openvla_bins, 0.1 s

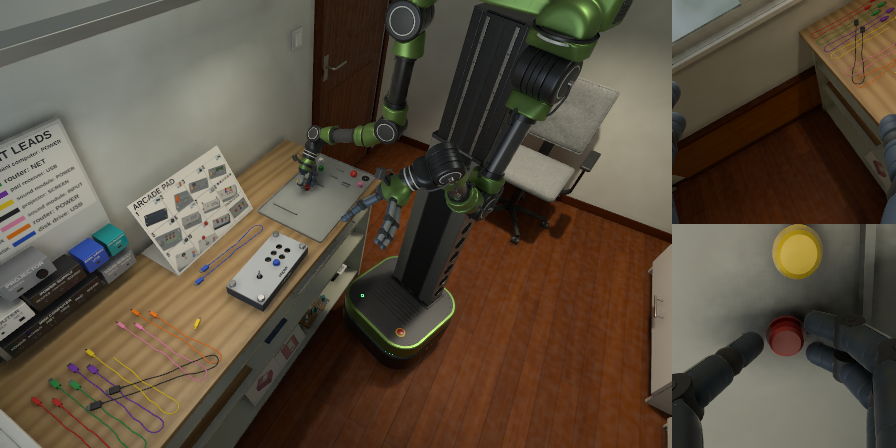R -130 -173 1765, -6 69 72, 57 -56 60, 27, tips 0 -23 146, 12 22 147, -12 22 147. L 64 10 920, -65 76 -6, -51 -37 78, 126, tips 0 75 145, 12 -75 147, -12 -74 146. Base. Camera 1184, 7 -69 -72

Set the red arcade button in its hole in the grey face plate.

128 128 128 128 128 128 34 128 128 128 128 128 128 128 128 128 128 128 128 128 128 128 255 128 128 128 128 128 128 128 128 128 128 128 128
